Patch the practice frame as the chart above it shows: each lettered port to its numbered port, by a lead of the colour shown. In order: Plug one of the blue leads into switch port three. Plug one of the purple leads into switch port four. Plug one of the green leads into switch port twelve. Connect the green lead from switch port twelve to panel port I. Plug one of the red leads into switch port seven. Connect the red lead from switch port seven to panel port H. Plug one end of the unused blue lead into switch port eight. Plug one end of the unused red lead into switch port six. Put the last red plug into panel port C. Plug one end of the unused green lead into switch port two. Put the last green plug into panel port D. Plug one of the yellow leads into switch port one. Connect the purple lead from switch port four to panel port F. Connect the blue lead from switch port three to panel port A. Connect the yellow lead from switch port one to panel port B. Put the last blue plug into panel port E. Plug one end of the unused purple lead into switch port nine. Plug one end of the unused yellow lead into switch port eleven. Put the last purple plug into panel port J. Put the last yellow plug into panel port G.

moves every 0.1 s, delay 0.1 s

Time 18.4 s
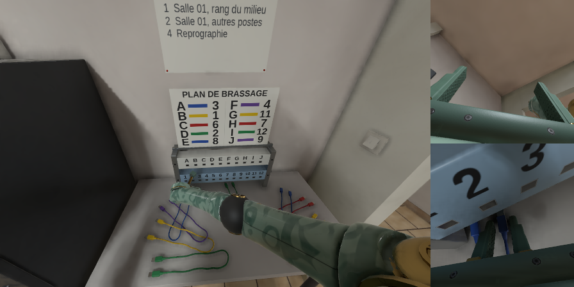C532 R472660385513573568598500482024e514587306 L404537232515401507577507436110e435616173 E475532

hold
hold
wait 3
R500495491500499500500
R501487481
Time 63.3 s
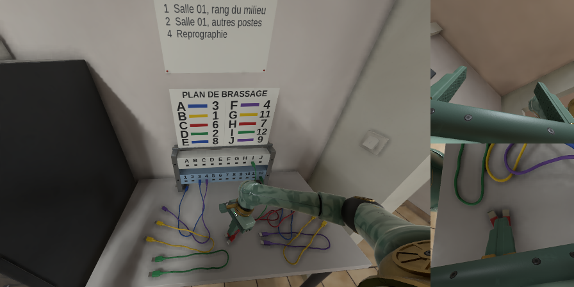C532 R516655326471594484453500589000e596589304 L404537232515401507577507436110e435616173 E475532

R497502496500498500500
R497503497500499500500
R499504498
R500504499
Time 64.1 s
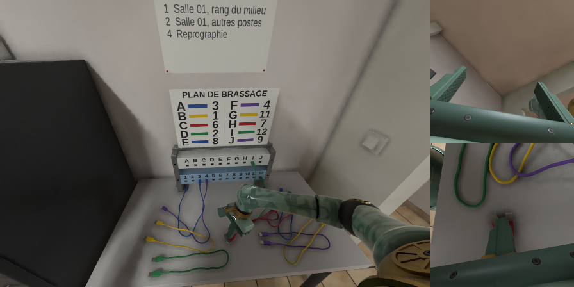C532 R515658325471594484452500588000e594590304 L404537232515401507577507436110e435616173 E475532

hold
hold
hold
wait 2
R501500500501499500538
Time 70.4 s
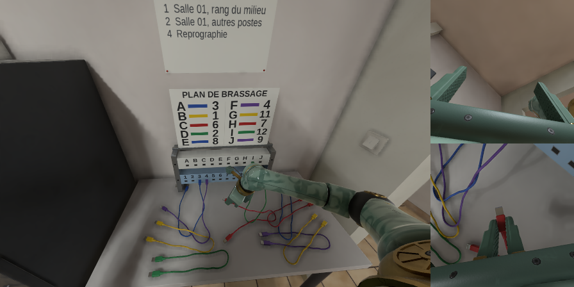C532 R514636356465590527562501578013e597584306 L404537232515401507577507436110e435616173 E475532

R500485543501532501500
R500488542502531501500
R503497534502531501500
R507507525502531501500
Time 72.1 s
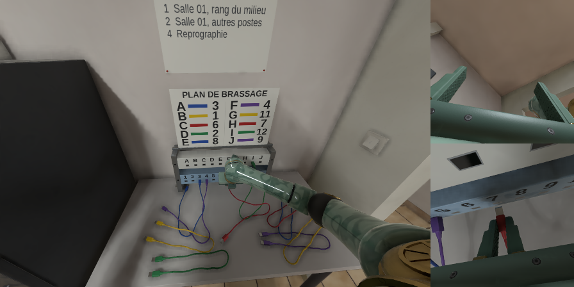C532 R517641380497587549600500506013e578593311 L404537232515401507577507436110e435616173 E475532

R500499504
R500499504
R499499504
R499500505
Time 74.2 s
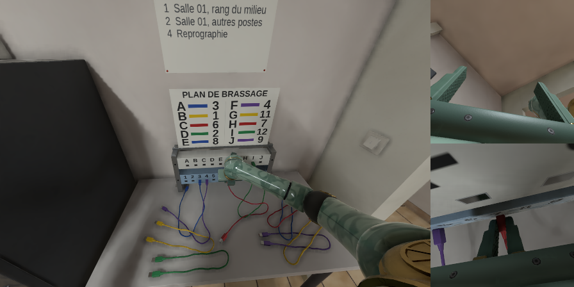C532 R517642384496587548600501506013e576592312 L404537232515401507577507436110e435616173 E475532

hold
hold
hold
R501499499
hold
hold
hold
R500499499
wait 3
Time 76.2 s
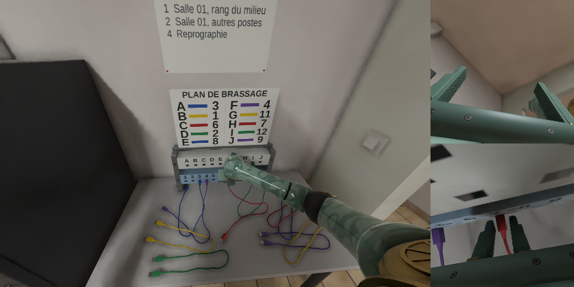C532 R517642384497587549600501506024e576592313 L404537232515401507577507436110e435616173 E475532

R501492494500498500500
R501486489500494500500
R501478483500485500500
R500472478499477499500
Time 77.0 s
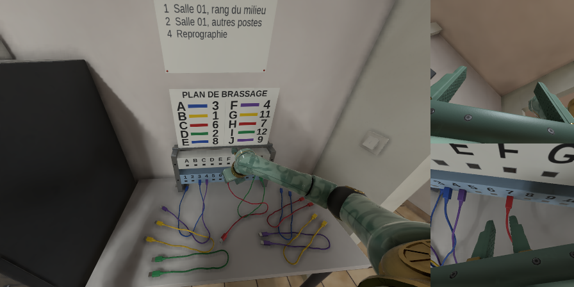C532 R517625371475588541585500553024e594582310 L404537232515401507577507436110e435616173 E475532

R496478469499467499500
R495483466499467500500
R495494464499466500500
R496504464499466500500
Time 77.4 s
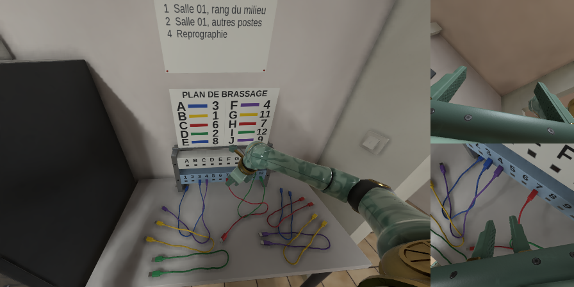C532 R515617357460588524550500586024e601576309 L404537232515401507577507436110e435616173 E475532

R496515466499467500500
R496522469500467500500
R496527472500467499500
R497529476500467499500
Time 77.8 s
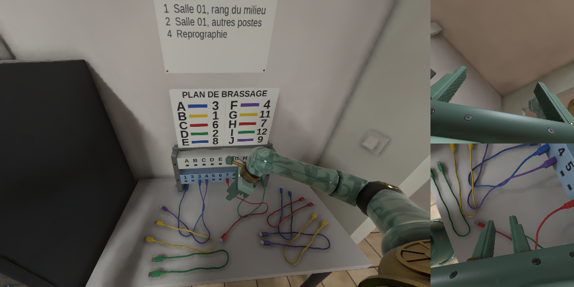C532 R513624343453589502504500600024e601579307 L404537232515401507577507436110e435616173 E475532

R497532478500467499500
R498533480500467499500
R498533481500467500500
R498534483500468500500
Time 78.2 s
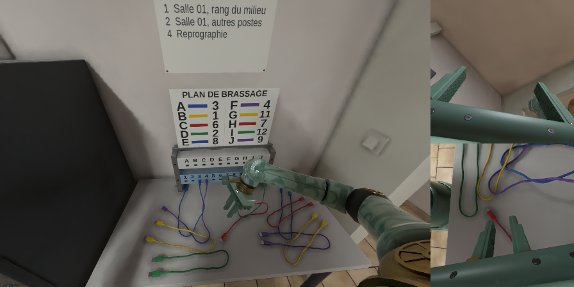C532 R512638334459589480456500590024e595586307 L404537232515401507577507436110e435616173 E475532

R498534486501472499500
R498531488501477499500
R499524492501487500500
R500516496500495500500
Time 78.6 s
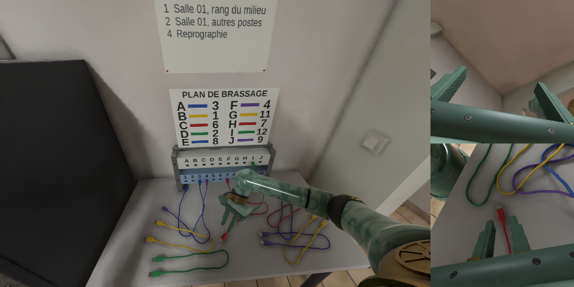C532 R511650328469589467427501569024e588591307 L404537232515401507577507436110e435616173 E475532

R501507499e497506496
hold
hold
hold
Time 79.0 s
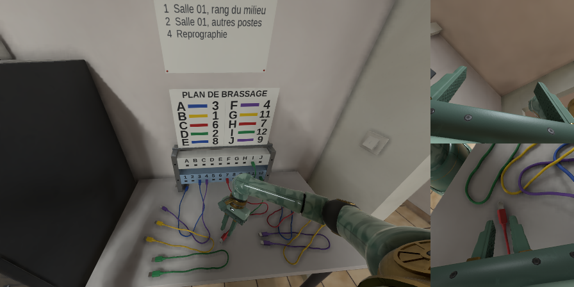C532 R511655328471589465424501566024e586594306 L404537232515401507577507436110e435616173 E475532

R500500500
hold
R499502499498501500500
R498503497496501501500
R499504497495501501500
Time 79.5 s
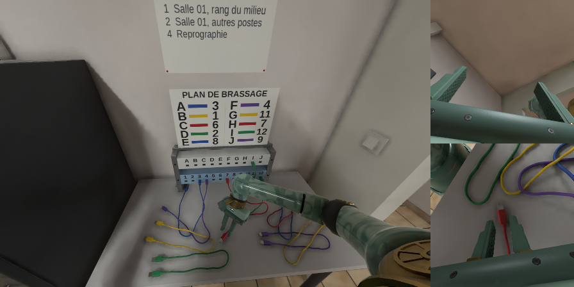C532 R511655327470588463425502566024e586594306 L404537232515401507577507436110e435616173 E475532

R499504497495501501500
R499504497495501501500
R498504497495501501500
R498504497495501501500
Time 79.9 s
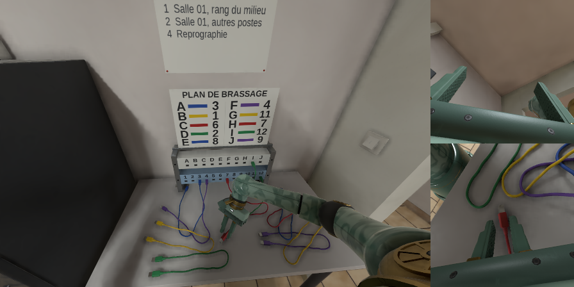C532 R510657326468584457426506567024e584595306 L404537232515401507577507436110e435616173 E475532

R498504498495501501500
R498504498495500501500
R498504498495500501500
R499504498
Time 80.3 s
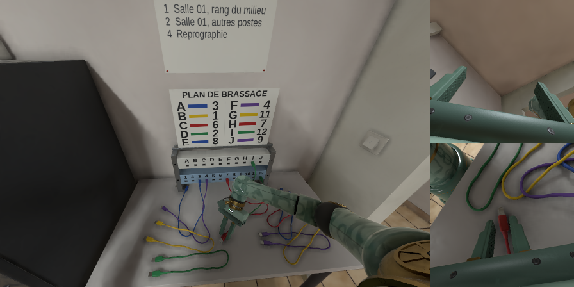C532 R509659325466580451426510567024e581597306 L404537232515401507577507436110e435616173 E475532

R500504499
R500502499499500500500
hold
hold
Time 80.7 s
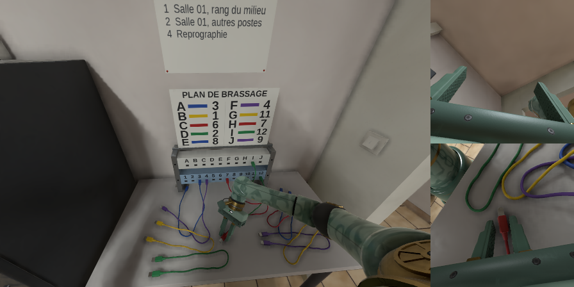C532 R509660325466580450426511567024e580597306 L404537232515401507577507436110e435616173 E475532

R500500500500500500476
hold
hold
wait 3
R500493500
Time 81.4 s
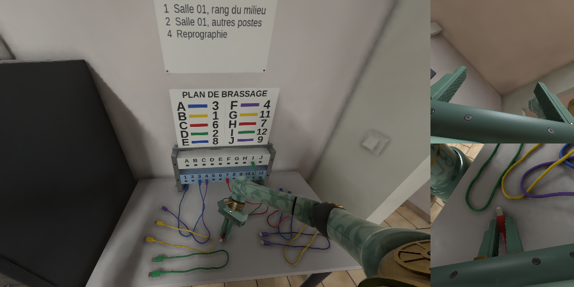C532 R509660325466580450426511567012e580597306 L404537232515401507577507436110e435616173 E475532

R500485501
R501476503
R502470506
R503468509
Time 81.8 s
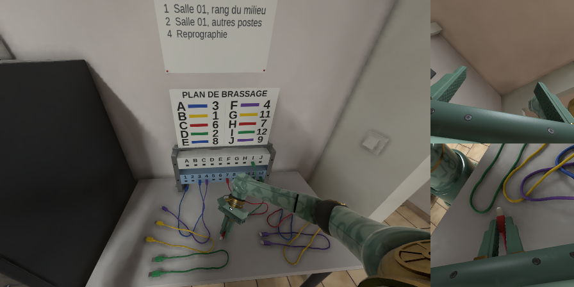C532 R509653326466580450426511567012e583593309 L404537232515401507577507436110e435616173 E475532

R503468512500500501500
R503469514501502502500
R504470515502505503500
R505471516506512506500
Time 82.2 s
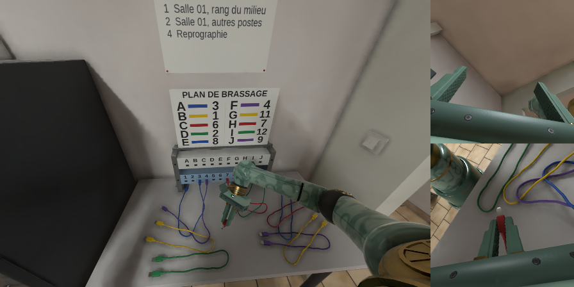C532 R511640331464580452428509569012e587587311 L404537232515401507577507436110e435616173 E475532

R505471518510519509500
R505472518514524510500
R505473519516526510500
R506473520517527509500
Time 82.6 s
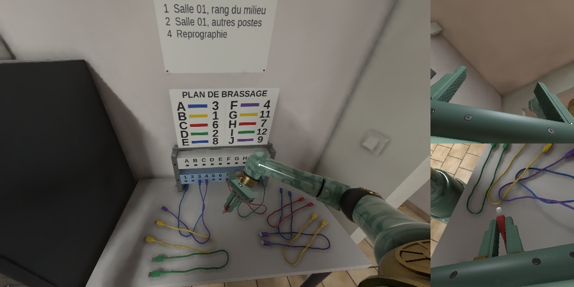C532 R513628339444580479451488586012e602582304 L404537232515401507577507436110e435616173 E475532

R506473521518527507500
R506474521519526506500e523486482
R506474521519526504500e516493485
R507475521519526502500e507502489
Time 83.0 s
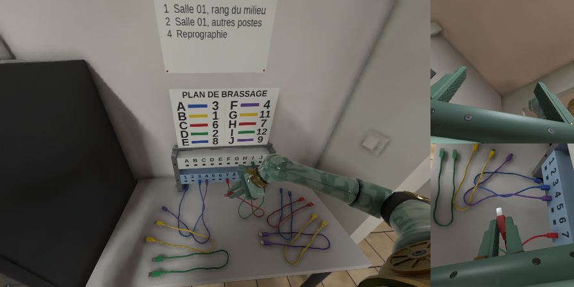C532 R515618347437575518484464592012e611576298 L404537232515401507577507436110e435616173 E475532

R508474522519526500500e498514492
R509474522520527498500
R512475522520528496500
R515475522519529494500
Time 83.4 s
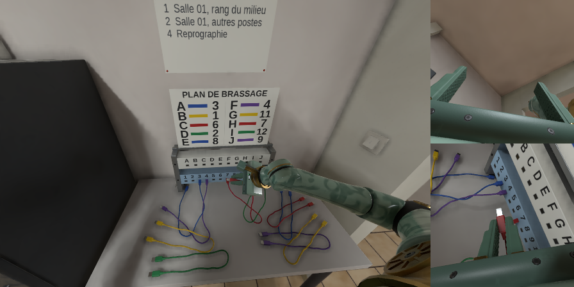C532 R519606357455562564520437575012e609584294 L404537232515401507577507436110e435616173 E475532

R518477519518529492500
R522482512517528490500
R527490503516528488500
R527503492514529486500
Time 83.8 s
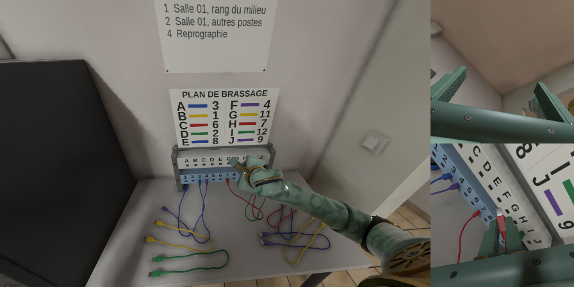C532 R528597363493545589536418545012e595599293 L404537232515401507577507436110e435616173 E475532

R524515486512529485500
R519524489511528484500
R514529497510528482500
R508528509508528481500
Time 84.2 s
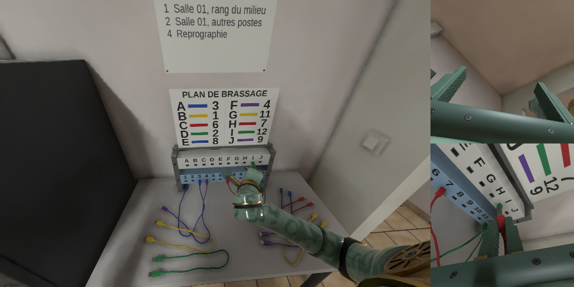C532 R537604359537526589529406515012e580612286 L404537232515401507577507436110e435616174 E475532

R503524520506527482500e448509510
R499519526504524484500e449501518
R498514526502520486500
R498509521500512491500
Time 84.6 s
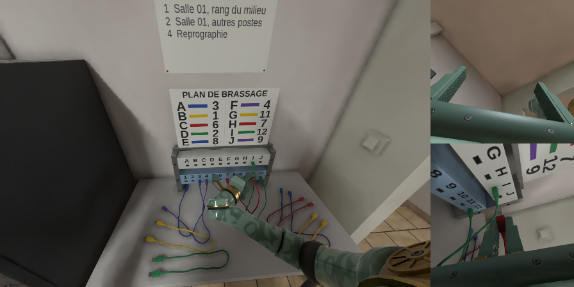C532 R539613367572504570507400499012e559613292 L404537232515401507577507436110e435616173 E475532

R499504514499505496500
R500502507
hold
hold
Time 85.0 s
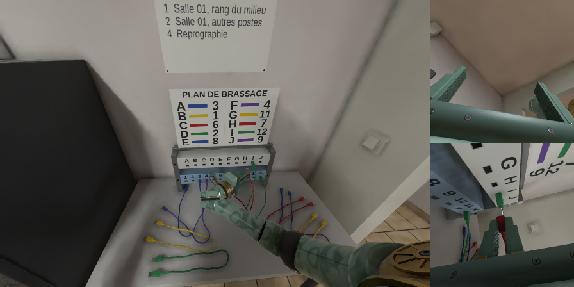C532 R538615372577500564501400499012e554612294 L404537232515401507577507436110e435616173 E475532

hold
R500499500
hold
R499499501
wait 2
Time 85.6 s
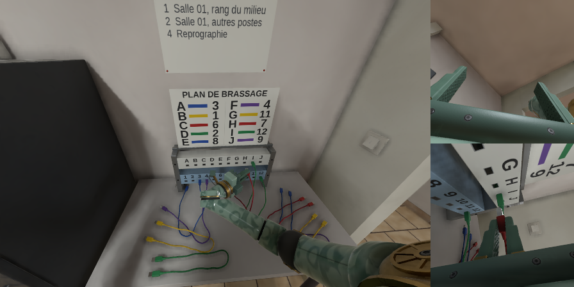C532 R538615373577500564501400499012e554612295 L404537232515401507577507436110e435616173 E475532

hold
R500499505
R500499511500499500500
R499499513
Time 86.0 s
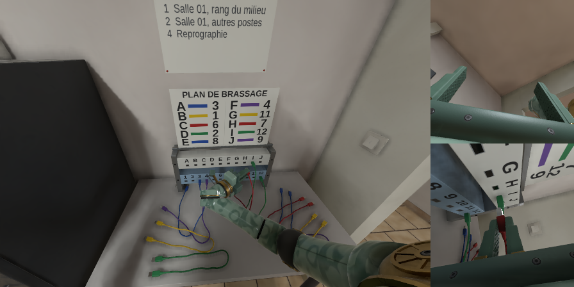C532 R538615375577500564501400499012e554611296 L404537232515401507577507436110e435616173 E475532

R499499513
R499499513500499500500
R499499512
R500499507
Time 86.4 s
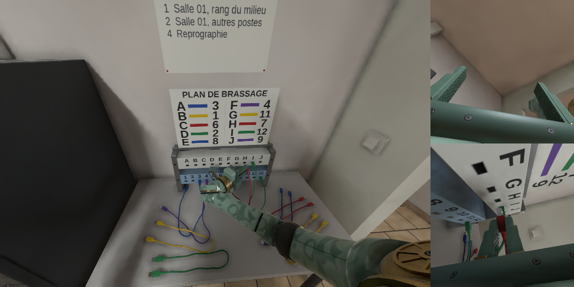C532 R537614380576500565501400499012e552608300 L404537232515401507577507436110e435616173 E475532

R500500502
hold
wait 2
R500499501
R500500502500500499500
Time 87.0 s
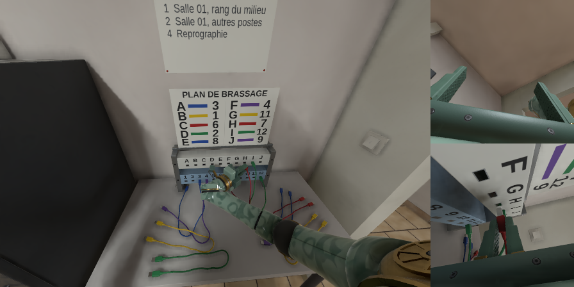C532 R537615381576500565501400499012e552608300 L404537232515401507577507436110e435616173 E475532

R500500502
R500500502
R500499503
R500499504
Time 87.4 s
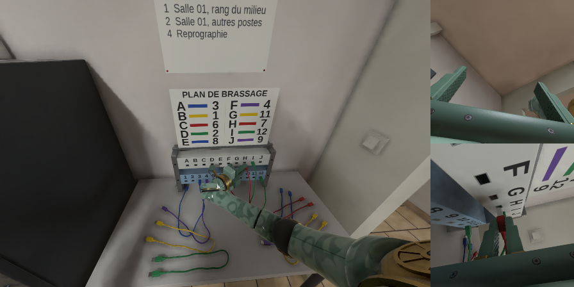C532 R537615382576499565500400499012e552607301 L404537232515401507577507436110e435616173 E475532

R500500505
R500500505
R500500507
R500500509
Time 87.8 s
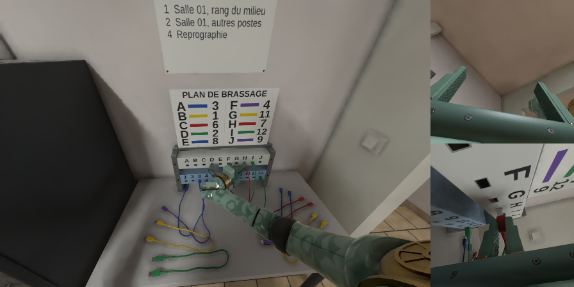C532 R537615384576499564500400499012e550607303 L404537232515401507577507436110e435616174 E475532

R500501502
hold
R501500502
hold
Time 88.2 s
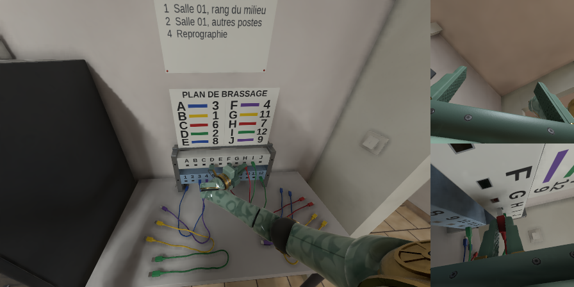C532 R537615383576499565500400499012e551607301 L404537232515401507577507436110e435616174 E475532

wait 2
R501499500
R501499499500499500500
R501501498
R501502498
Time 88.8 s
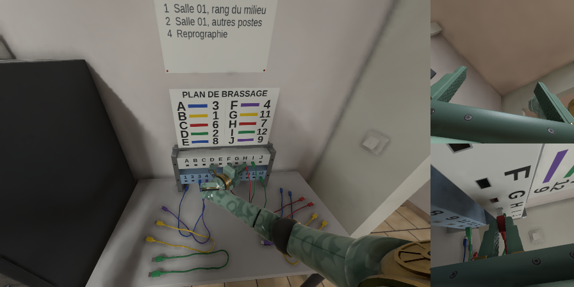C532 R537615383576500566500400499012e552607301 L404537232515401507577507436110e435616173 E475532

R500502499
hold
hold
hold
